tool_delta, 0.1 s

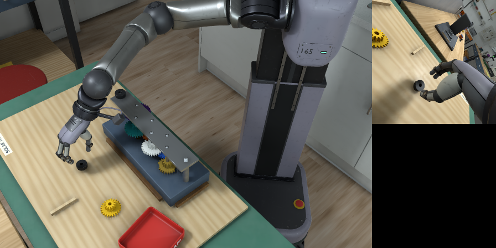R -274 798 627, 0 100 0, -76 0 -65, 41, tips 13 12 104, 20 66 105, 5 66 105, -8 34 54. Base. Camera 1730, 0 74 68, 100 -1 0

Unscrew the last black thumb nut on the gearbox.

R500500492500500500501t500500500i500500500m500500500r500500501 B500500500
